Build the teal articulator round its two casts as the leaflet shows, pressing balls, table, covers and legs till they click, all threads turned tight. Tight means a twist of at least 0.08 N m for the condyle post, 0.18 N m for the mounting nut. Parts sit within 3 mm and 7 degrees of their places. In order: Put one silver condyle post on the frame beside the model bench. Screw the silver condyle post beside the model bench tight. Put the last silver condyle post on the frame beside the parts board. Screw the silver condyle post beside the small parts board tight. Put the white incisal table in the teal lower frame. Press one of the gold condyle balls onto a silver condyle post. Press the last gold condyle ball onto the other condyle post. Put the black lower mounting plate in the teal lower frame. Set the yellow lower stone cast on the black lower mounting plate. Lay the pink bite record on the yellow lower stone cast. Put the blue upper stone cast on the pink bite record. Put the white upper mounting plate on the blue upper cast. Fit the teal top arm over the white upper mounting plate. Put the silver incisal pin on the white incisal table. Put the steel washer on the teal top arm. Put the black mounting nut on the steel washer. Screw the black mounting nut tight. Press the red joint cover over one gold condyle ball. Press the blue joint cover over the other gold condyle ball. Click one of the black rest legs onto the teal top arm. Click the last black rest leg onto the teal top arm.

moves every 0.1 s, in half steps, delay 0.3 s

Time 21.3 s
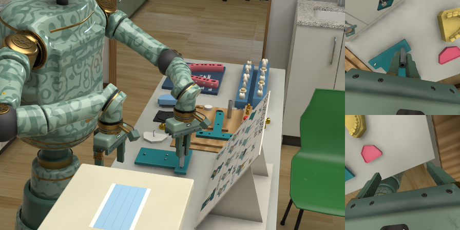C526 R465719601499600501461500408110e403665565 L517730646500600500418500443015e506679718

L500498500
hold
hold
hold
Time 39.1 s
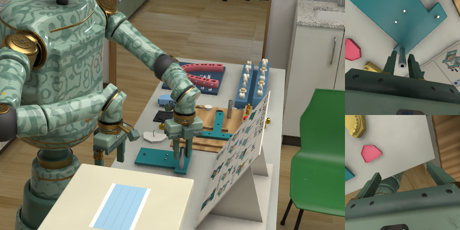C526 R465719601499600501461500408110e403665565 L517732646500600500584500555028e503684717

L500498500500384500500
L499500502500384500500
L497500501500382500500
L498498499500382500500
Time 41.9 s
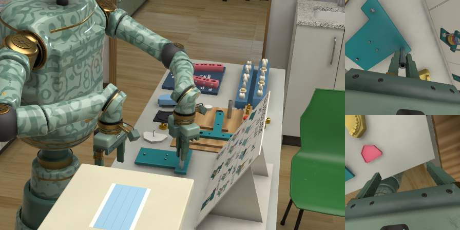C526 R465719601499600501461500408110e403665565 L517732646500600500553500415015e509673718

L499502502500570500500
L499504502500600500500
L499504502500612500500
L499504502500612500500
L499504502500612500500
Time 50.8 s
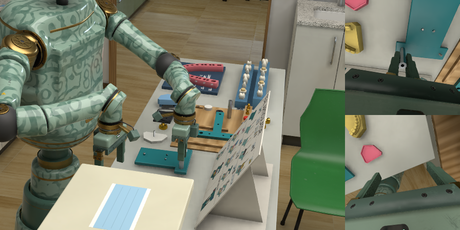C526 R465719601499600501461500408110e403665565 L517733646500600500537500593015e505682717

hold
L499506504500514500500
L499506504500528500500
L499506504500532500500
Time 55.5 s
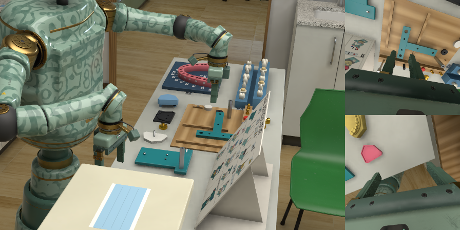C526 R465719601499600501461500408110e403665565 L548707710499600500505500600031e516662775

L553532614502438501500
L548548601503442499500
L532556570501452498500
L515552533501466498500
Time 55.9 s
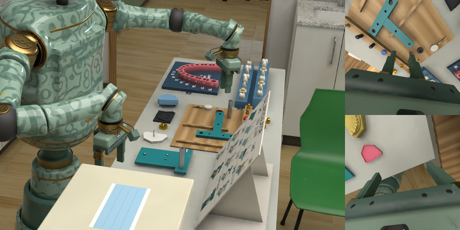C526 R465719601499600501461500408110e403665565 L559710734499600499463500593031e512661787

L505532510501484498500
hold
L498500499500500500500
hold
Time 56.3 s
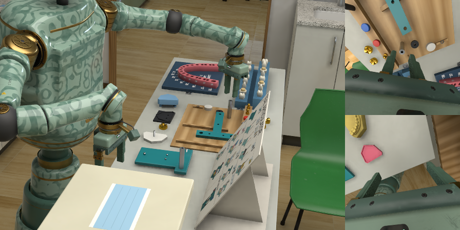C526 R465719601499600501461500408110e403665565 L565721746499600500436500576031e508664792

L500502500500502500500
L501514498500512500500
L499530497500522500500
L499544497500516500500
L498550499500508500500
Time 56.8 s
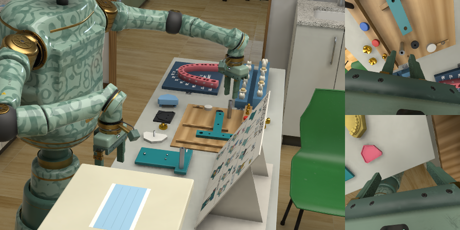C526 R465719601499600501461500408110e403665565 L565722746499600500436500576031e508665792

L499542502
L500530500
L498516499
hold
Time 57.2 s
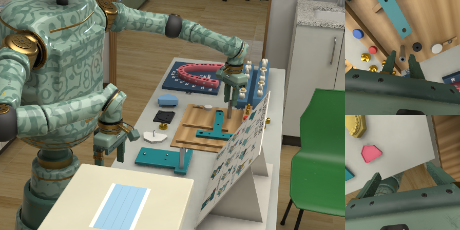C526 R465719601499600501461500408110e403665565 L565731746499600500444500583031e508669790

L499498502
hold
L500498500500500500469
hold
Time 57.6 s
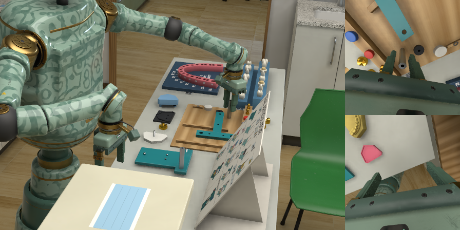C526 R465719601499600501461500408110e403665565 L565735746499600500445500583031e508671790

hold
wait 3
L500486500
L497468497501496498500
L488442481500482500500
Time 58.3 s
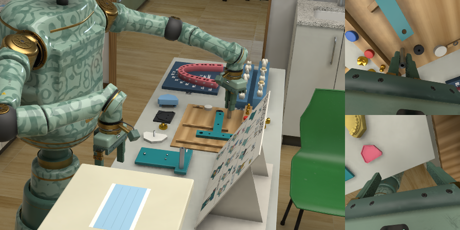C526 R465719601499600501461500408110e403665565 L565735746499600500445500583015e508671790

L475428459500466500500
L459434433500456500500
L446450409499452502500
L442470399499452502500
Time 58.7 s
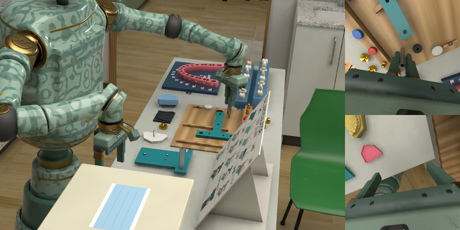C526 R465719601499600500461500408110e403665565 L563726743500600500437500578015e508666791

L438482391499450502500
L436492393499450502500
L437496395499450502500
L437498393500450500500
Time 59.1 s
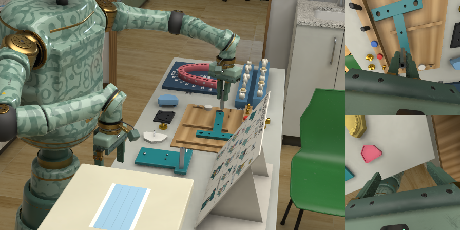C526 R465719601499600500461500408110e403665565 L552717723500600500414500550015e513663783

L437498393500450500500
L439502396498452499500
L439508396497450501500
L441522401499452502500
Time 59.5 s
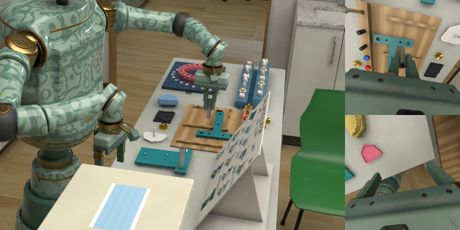C526 R465719601499600500461500408110e403665565 L540716703500600501402500520015e517661772

L448536410500454500500
L466546442498466499500
L484544475498478499500
L495528496
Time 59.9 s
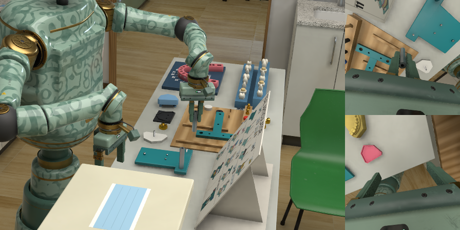C526 R465719601499600500461500408110e403665565 L525720678499600501402499479015e520661748

hold
hold
L500498500
hold
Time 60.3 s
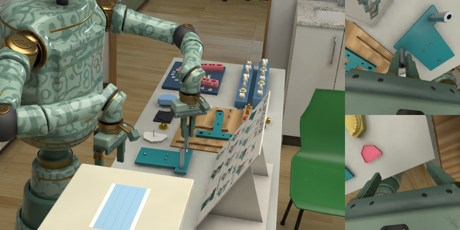C526 R465719601499600500461500408110e403665565 L522727672500600501406500465015e519664744

L502504501
L504508501
L502510501
L499508502
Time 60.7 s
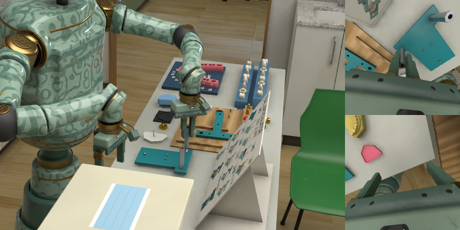C526 R465719601499600501461500408110e403665565 L522728672500600500406500466015e519664745

L499508502
L499510502
L500510500
L500508500
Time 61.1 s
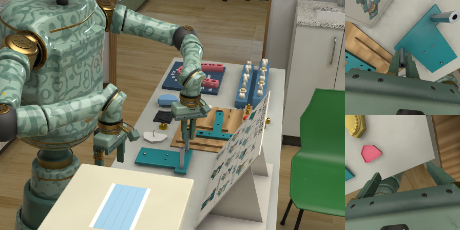C526 R465719601499600501461500408110e403665565 L522729673500600500406500466015e519666745

L500504500
hold
L498500499
hold
hold
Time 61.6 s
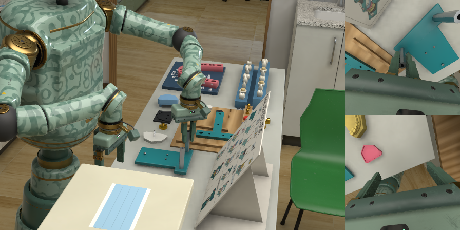C526 R465719601499600501461500408110e403665565 L522731673500600500406500466015e518667745

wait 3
L498502499500544500500
L497504501500590500500
L497504501500608500500
L497504501500610500500
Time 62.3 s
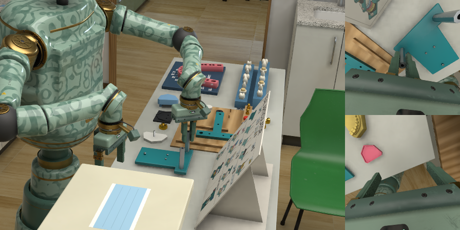C526 R465719601499600501461500408110e403665565 L522731673500600500405500470015e518667745

L497504501500610500500
L497504501500612500500
L497504501500612500500
L497504501500610500500
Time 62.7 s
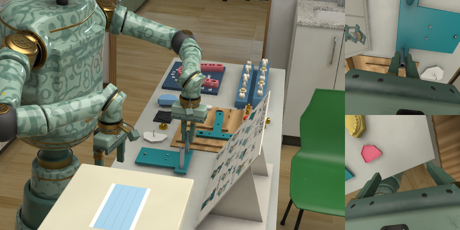C526 R465719601499600501461500408110e403665565 L522731673500600500407500538015e518670745

L497504501500610500500
L499504502500610500500
L499504502500610500500
L499504502500610500500
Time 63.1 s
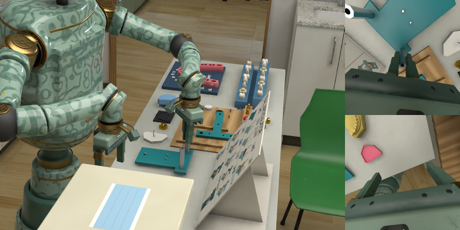C526 R465719601499600501461500408110e403665565 L522731673500600500475500597015e516675745

L499504502500612500500e489526500
L499504502500610500500
L499504502500612500500
L499504502500610500500
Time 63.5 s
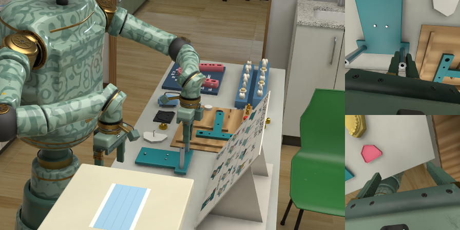C526 R465719601499600501461500408110e403665565 L522731673500600500554500584015e515678745

L499504502500610500500
L499504502500602500500
L499502502500566500500
L499500502500524500513
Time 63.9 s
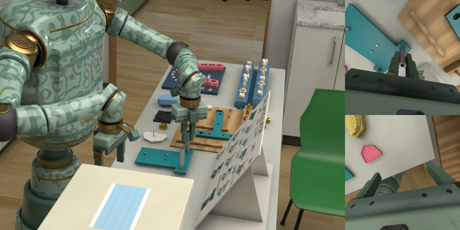C526 R465719601499600501461500408110e403665565 L522731673500600500596500527015e514681745

hold
L499498502
hold
hold
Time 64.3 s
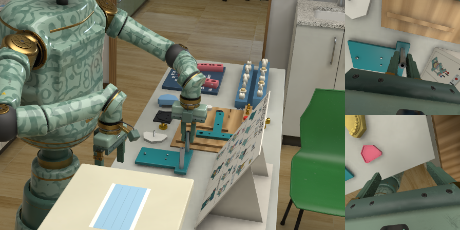C526 R465719601499600501461500408110e403665565 L522731673500600500597500478028e513683745

hold
L500500500500450500500
L498500499500402500500
L498498499500384500500
L498498499500384500500e506488500
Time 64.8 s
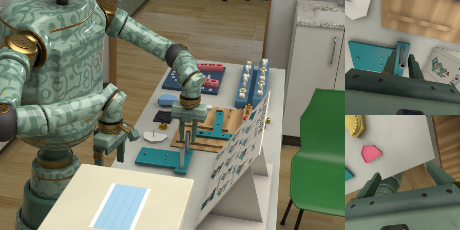C526 R465719601499600501461500408110e403665565 L522731673500600500598500482028e513683745

L498498499500382500500
L498500499500382500500
L500498500500382500500
L500498500500382500500
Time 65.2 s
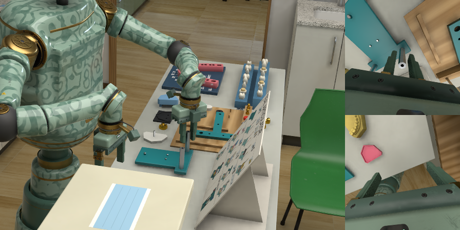C526 R465719601499600501461500408110e403665565 L522731673500600500570500571028e515679745

L500498500500382500500
L498500499500384500500
L500500500500384500500
L500498500500384500500
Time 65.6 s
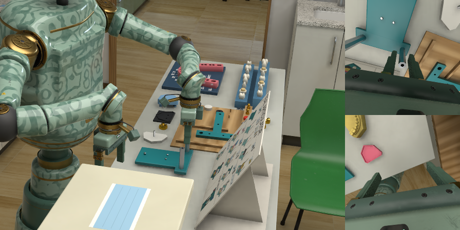C526 R465719601499600501461500408110e403665565 L522731673500600500499500600028e516676745

L500498500500384500500
L500500500500382500500
L500498500500382500500
L498498499500382500500e503486499
